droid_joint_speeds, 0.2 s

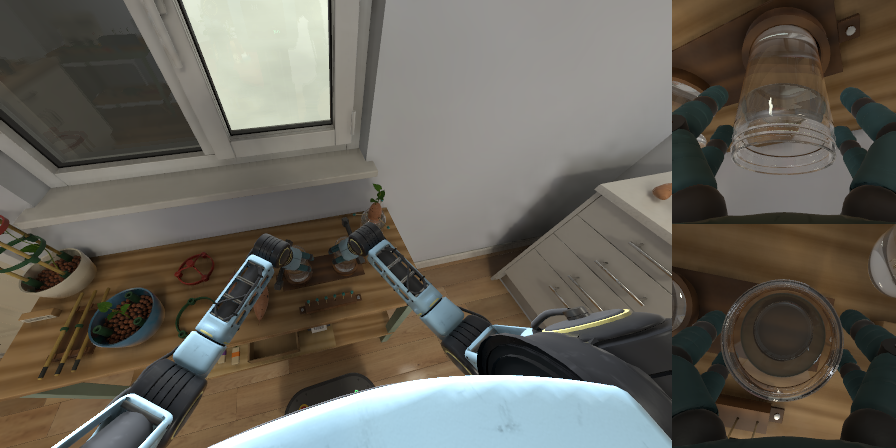R joints 7 14 -22 96 9 -72 105, 508 -165 105, 42 7 -90, 15 -99 0, 86, tips 19 -51 131, 19 51 131, -19 51 131, -19 -51 131. L joints 24 5 -42 79 13 -71 -76, 518 12 106, 35 -17 -92, 44 90 0, 86, tips 18 51 131, 19 -51 131, -19 -52 131, -19 51 131. Torso joints 832. Base. Camera 127 -21 766, 60 -17 -78, -27 -96 0

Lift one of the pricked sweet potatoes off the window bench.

[-0.20, 0.11, 0.12, 0.65, 0.11, -0.38, 0.03, 0.35, 0.000, 0.052, 0.000, 0.000, -0.041, -0.005, 0.000, -0.043, -0.004, 0.000, 0.043, 0.000, -0.11, 0.18, 0.05, 0.65, 0.04, -0.44, 0.06, 0.33, 0.001, -0.030, 0.000, 0.000, 0.042, 0.000, 0.000, 0.042, 0.000, 0.000, -0.040, 0.000, 0.001, 0.000, 0.000, 0.00]
